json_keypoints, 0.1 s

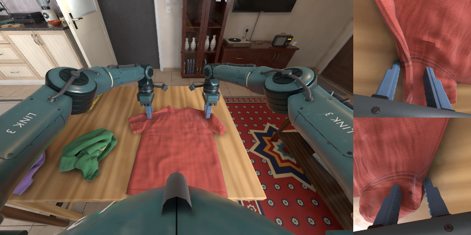R 593 -154 828, -19 0 -98, 98 0 -19, 35. L 592 136 826, -19 0 -98, -98 0 19, 35. Base. Head 0 45. Camera 111 0 1281, 71 0 -71, 0 -100 0
{"right": {"points": [615.2, -153.8, 945.6, 566.0, -154.0, 832.8, 619.7, -153.8, 822.6]}, "left": {"points": [614.5, 136.1, 943.9, 564.6, 135.5, 831.3, 618.8, 135.7, 820.8]}, "base": [0.0, 0.0, 0.000], "head": [0.000, 0.787]}

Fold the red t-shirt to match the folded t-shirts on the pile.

{"right": {"points": [618.5, -153.8, 946.6, 574.3, -154.0, 831.7, 628.4, -153.8, 823.9]}, "left": {"points": [618.9, 136.1, 945.8, 573.9, 135.5, 831.2, 628.5, 135.7, 823.1]}, "base": [-0.1, 0.0, 0.000]}
